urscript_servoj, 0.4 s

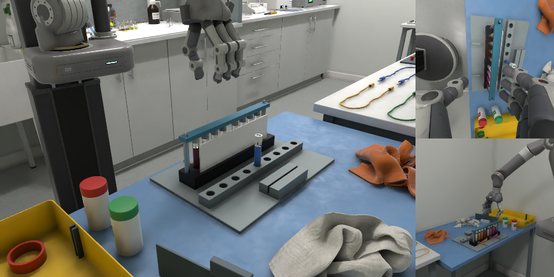R joints -34 12 -6 118 -15 47 8, 496 220 234, 16 3 -99, 97 17 17, 71, tips 0 -48 176, 30 46 178, 0 46 178, -30 46 178. Torso joints 775. Camera 1157 -250 435, -75 51 -42, 57 82 -2
servoj([-0.6009, 0.2126, -0.1132, 2.0620, -0.2629, 0.8278, 0.1403])
rq_move(137)
set_thumb([0.000, -0.048, 0.176])
set_index([0.030, 0.046, 0.178])
set_middle([0.000, 0.046, 0.178])
set_ring([-0.030, 0.046, 0.178])
set_torso([0.775])

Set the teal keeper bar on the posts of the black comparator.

servoj([-0.6071, 0.1863, -0.1112, 2.0742, -0.2757, 0.8538, 0.1426])
rq_move(135)
set_middle([0.000, 0.047, 0.178])
